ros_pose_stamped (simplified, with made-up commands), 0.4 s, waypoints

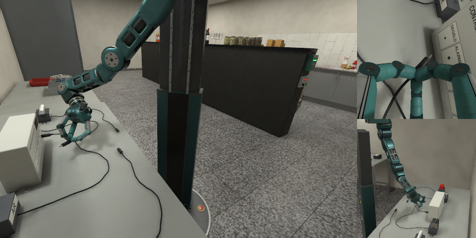R 298 -338 62, 74 16 -65, 29 -95 9, 1, tips 0 -10 137, 5 3 133, -9 5 137. Base. Camera 750 168 421, -90 -18 -41, -21 98 5
pose: {position: {x: 0.2977, y: -0.3382, z: 0.0624}, orientation: {x: -0.896, y: -0.154, z: -0.416, w: 0.020}}
gripper: {position: 0.0006}
thumb: {thumb_x: 0.0000, thumb_y: -0.0098, thumb_z: 0.1366}
index: {index_x: 0.0050, index_y: 0.0029, index_z: 0.1335}
middle: {middle_x: -0.0090, middle_y: 0.0052, middle_z: 0.1369}
base: {forward: 0.0000, left: 0.0000, turn_left: 0.000}

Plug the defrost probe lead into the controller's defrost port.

pose: {position: {x: 0.3501, y: -0.3181, z: 0.0523}, orientation: {x: -0.894, y: 0.078, z: -0.440, w: 0.023}}
gripper: {position: 0.0052}
thumb: {thumb_x: 0.0000, thumb_y: 0.0065, thumb_z: 0.1237}
index: {index_x: -0.0104, index_y: -0.0060, index_z: 0.1188}
middle: {middle_x: 0.0115, middle_y: -0.0068, middle_z: 0.1166}
base: {forward: 0.0002, left: 0.0000, turn_left: 0.001}
